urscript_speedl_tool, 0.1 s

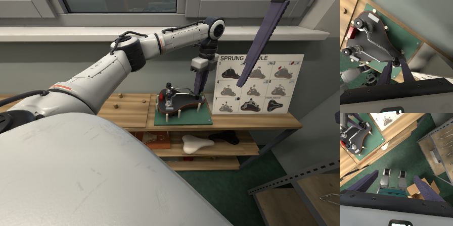R 194 114 152, 0 100 0, 75 0 -67, 128. L 148 341 484, -1 100 0, 75 1 66, 30. Base. Camera 467, 0 73 69, 100 0 0

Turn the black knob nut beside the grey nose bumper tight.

speedl(in_tool([0.000, 0.000, 0.000, 0.00, 0.00, 0.00]), a=5) # right
rq_move(0) # right
speedl(in_tool([0.001, 0.002, -0.008, 0.01, -0.01, -1.93]), a=5) # left
rq_move(195) # left
set_base([0.000, 0.000, 0.00])
